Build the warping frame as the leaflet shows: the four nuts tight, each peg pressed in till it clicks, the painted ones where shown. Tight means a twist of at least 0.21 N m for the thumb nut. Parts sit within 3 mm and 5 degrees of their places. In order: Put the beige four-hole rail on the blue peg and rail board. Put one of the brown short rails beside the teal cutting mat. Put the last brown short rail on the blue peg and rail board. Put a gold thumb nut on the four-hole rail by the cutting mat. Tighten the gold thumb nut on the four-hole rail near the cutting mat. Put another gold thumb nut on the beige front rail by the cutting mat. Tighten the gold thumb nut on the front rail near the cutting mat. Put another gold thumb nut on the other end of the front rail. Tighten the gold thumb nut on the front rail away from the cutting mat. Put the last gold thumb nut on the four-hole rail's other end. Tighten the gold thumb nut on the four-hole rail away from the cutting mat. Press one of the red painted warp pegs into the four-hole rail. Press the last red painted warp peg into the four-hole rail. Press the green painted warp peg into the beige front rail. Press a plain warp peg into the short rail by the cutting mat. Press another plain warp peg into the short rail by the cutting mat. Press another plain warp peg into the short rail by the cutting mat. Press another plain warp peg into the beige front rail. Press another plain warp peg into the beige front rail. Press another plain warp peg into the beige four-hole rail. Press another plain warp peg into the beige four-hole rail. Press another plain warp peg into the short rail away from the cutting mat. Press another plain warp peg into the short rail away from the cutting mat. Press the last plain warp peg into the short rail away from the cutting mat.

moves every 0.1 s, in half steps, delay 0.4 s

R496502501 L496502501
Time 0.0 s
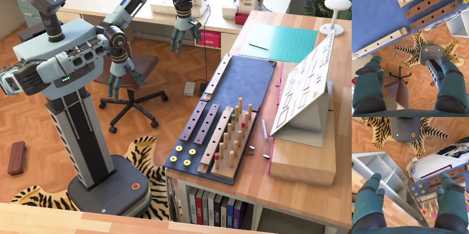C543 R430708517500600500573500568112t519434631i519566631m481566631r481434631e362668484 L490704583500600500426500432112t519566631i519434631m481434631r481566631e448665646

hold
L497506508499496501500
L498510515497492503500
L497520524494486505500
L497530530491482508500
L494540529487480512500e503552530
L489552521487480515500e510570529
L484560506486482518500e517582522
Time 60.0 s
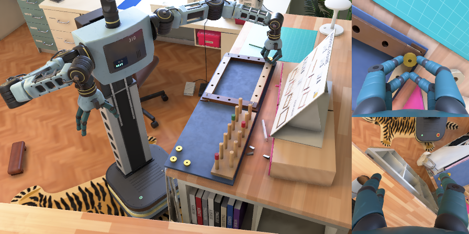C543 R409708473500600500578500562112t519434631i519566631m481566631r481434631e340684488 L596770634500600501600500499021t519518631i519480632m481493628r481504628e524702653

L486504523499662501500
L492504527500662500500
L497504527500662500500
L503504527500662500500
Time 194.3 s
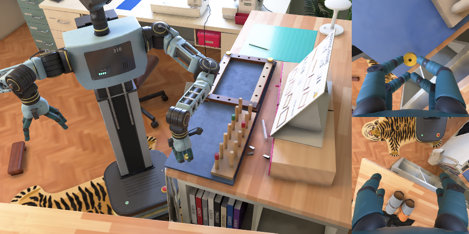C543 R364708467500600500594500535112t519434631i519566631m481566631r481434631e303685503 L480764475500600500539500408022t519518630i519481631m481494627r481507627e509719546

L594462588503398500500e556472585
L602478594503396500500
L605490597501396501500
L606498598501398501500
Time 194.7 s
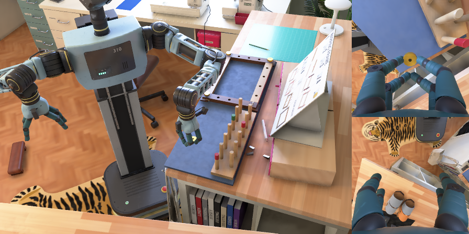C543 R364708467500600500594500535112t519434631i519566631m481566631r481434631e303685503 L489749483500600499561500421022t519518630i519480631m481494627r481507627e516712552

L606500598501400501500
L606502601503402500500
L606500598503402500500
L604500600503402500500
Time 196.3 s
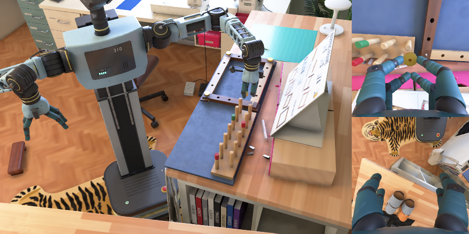C543 R364708468500600500594500535112t519434631i519566631m481566631r481434631e303685503 L556746544499600500528501596022t519518630i519480631m481494627r481507627e526695614

L522572524499482499500
L508556512
L500536506t500490497i500518493
hold
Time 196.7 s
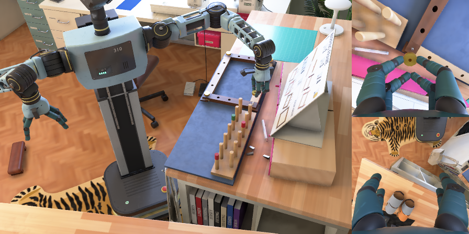C543 R364708468500600500594500535112t519434631i519566631m481566631r481434631e303685503 L568756555499600500488500599022t519518630i519480631m481494627r481507627e525694618

hold
L499502501
hold
hold
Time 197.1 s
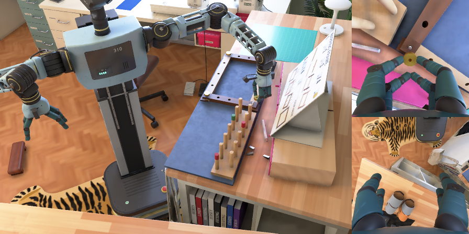C543 R364708468500600500594500535112t519434631i519566631m481566631r481434631e303685503 L570764557499600499483500598022t519518630i519480631m481494627r481507627e525694617

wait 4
L496500501500498500500
L494500500
hold
hold
hold
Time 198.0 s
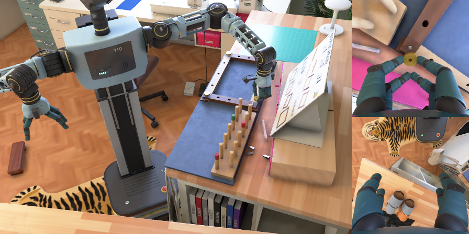C543 R364708468500600500594500535112t519434631i519566631m481566631r481434631e303685503 L570765557500600499483501598022t519518631i519481631m481494627r481507627e525694617

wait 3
L496502501500498500500
L490504501500494500500
L487504501500488500500
L484504501501486499500
L484504501501484499500
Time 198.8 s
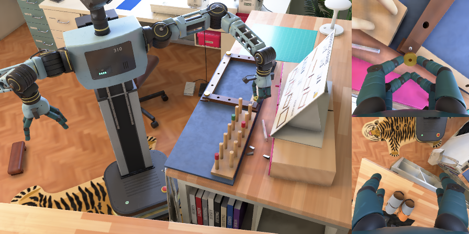C543 R364708468500600500594500535112t519434631i519566631m481566631r481434631e303685503 L570765557500600499482500598022t519518631i519481631m481494627r481507627e525694617

L483506502500484500500
L486506502500486500500
L489508502
L493510501
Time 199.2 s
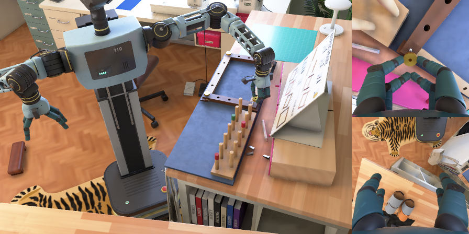C543 R364708468500600500594500535112t519434631i519566631m481566631r481434631e303685503 L568765557500600500477500597022t519518631i519481631m481494627r481507627e525694617

L496512501
L497514500
L499516501
L499516501
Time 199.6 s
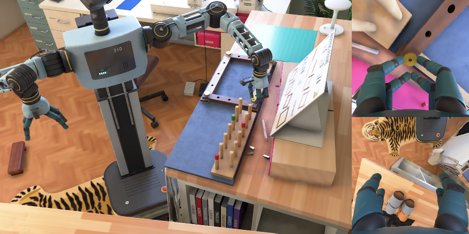C543 R364708468500600500594500535112t519434631i519566631m481566631r481434631e303685503 L566766557500600500470500595022t519519631i519481631m481494627r481507627e524693618

L497512503
hold
hold
L499504501
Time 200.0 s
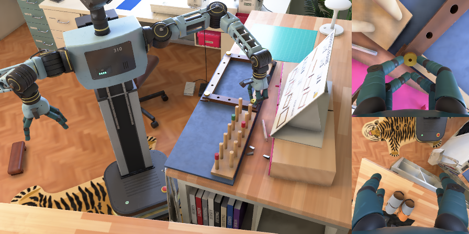C543 R364708468500600500594500535112t519434631i519566631m481566631r481434631e303685503 L566768557500600500469500595022t519519631i519481631m481494627r481507627e524694618

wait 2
L500504494500548500500t500489497i500520492m500505498r500494498
L499504484500598500500t500488496i500521491m500506497r500493497
L497504479500638500500m500507497
L493504477500654500500
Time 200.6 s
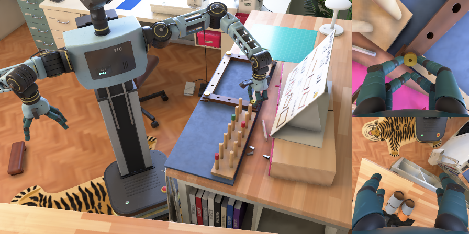C543 R364708468500600500594500535112t519434631i519566631m481566631r481434631e303685503 L566769557500600500469500595022t519519631i519481631m481494627r481507627e525694618

L488502478499660499500
L482504481499662499500
L478504485499662499500
L475504490500662500500
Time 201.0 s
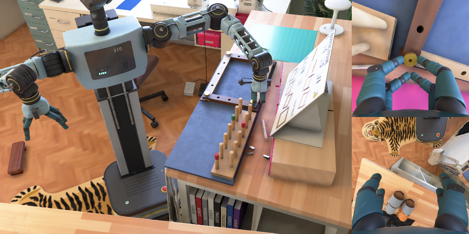C543 R364708468500600500594500534112t519434631i519566631m481566631r481434631e303685503 L566769555500600500519500598021t519518631i519481631m481495627r481507627e525695616

L473504495500662500500
L472504502500662500500e497496514
L473504506499662499500
L474504513499662499500
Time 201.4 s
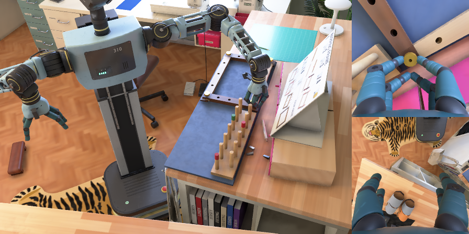C543 R364708468500600500594500535112t519434631i519566631m481566631r481434631e303685503 L564769551500600500588500547021t519519631i519481631m481495627r481507627e526696615

L478504517500662500500
L482504522500664500500
L488504525500664500500
L493504528500662500500
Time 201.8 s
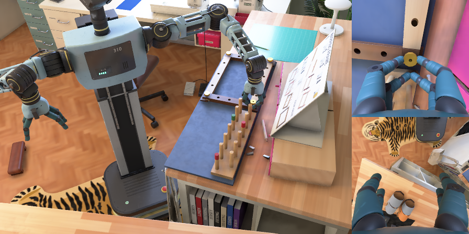C543 R364708468500600500594500535112t519434631i519566631m481566631r481434631e303685503 L559770551500600500592500461021t519519631i519481631m481495627r481507627e525695616

L499504528500662500500e491490519
L504504529500662500500e491494519
L510504526500662500500
L515504522500662500500
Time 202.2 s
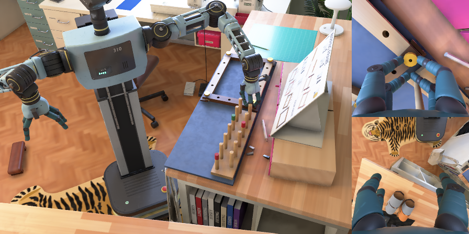C543 R364708468500600500594500535112t519434631i519566631m481566631r481434631e303685503 L557770554500600500527500404021t519519631i519481631m481495627r481507627e524693619

L519504518500662500500
L521504514500660500500
L524504508500660500500
L524504503501660499500
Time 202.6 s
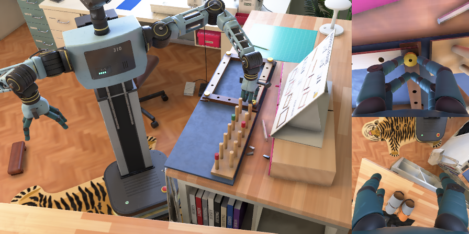C543 R364708468500600500594500535112t519434631i519566631m481566631r481434631e303685503 L557770558500600500441500419021t519519631i519481630m481495627r481507627e523692622

L524502497501662499500
L522504491501654499500t499491497i500516494m500505497r500495497
L515504492500614500500t500497499i500505498m500502499r500498499
L507504496500560500500t500501500i500499500m500499500r500501500
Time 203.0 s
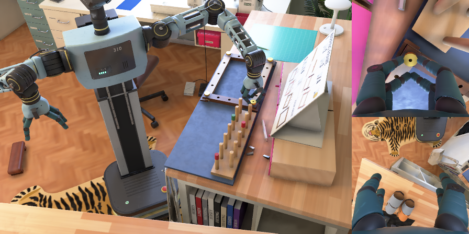C543 R364708468500600500594500535112t519434631i519566631m481566631r481434631e303685503 L561770560500600500400500495021t519519631i519481630m481495627r481507627e523691622

L496502504500480500500t500503500i500497500m500497500r500503500e497502508
L485500508500414500500t500505500i500495500m500495500r500505500
L480500510500370500500t500506500i500494500m500487502r500512502
L474500507500350500500t500503500i500496500m500486503r500512503
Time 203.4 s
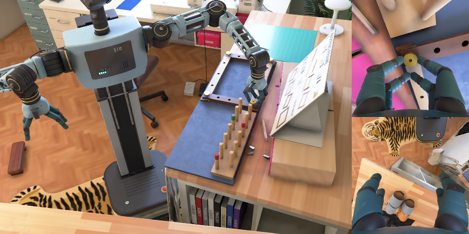C543 R364708468500600500594500535112t519434631i519566631m481566631r481434631e303685503 L564770559500600500421500562022t519519631i519481631m481494627r481507627e524693619

L473500503500342500500i500499500m500488503r500511503
L472500496500340500500t500499500i500501500r500507502
L473500492500338500500m500496501
L477502486500338500500e500500500
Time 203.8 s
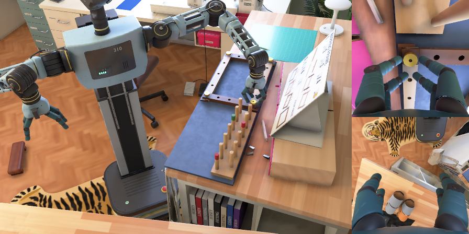C543 R364708468500600500594500535112t519434631i519566631m481566631r481434631e303685503 L563770560500600500404500528034t519525631i519475631m481486628r481515628e523693621

L481502482500340500500e501506499
L487502480500340500500r500501500
L493500477500340500500m500499500
L497500476500340500500
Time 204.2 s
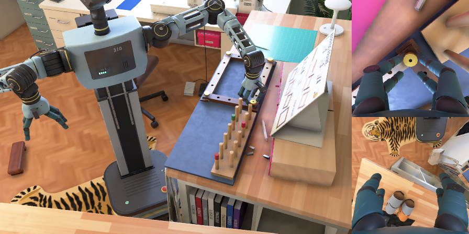C543 R364708468500600500594500534112t519434631i519566631m481566631r481434631e303685503 L559770559500600500418500443033t519525631i519475631m481477631r481523631e522691622

L501502475500338500500
L507502478500338500500
L512502481500338500500
L516502485500340500500
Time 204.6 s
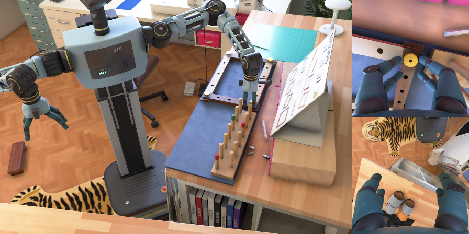C543 R364708468500600500594500535112t519434631i519566631m481566631r481434631e303685503 L557770556500600500493500400033t519524631i519475631m481476631r481524631e523692621

L520500490500340500500
L523502493500340500500
L523502498500340500500
L522500504499340499500
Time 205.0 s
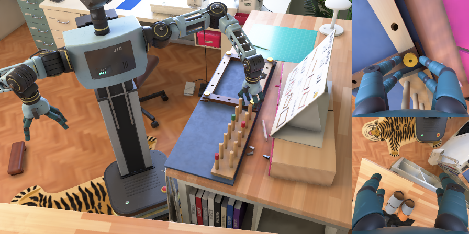C543 R364708468500600500594500535112t519434631i519566631m481566631r481434631e303685503 L558770552500600500566500425033t519524631i519475631m481476631r481524631e525694618

L521500511500340500500
L520500517500340500500e501502504
L516502521500338500500e497500508
L512502525500338500500t500496500i500504500m500504500r500496500e495496513
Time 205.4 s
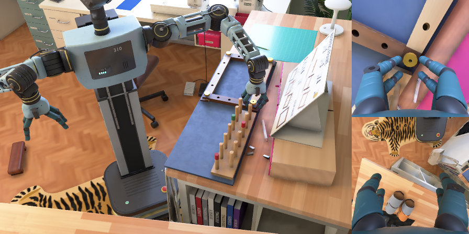C543 R364708468500600500594500535112t519434631i519566631m481566631r481434631e303685503 L562770551500600500599500515033t519524631i519475631m481476631r481524631e526695615

L507502526500340500500
L502500526500348500500t500496500i500504500r500496500
L498500518500390500500t500496500i500504500m500504500r500496500
L497500511500436500500t500499500i500502500m500502500r500498500
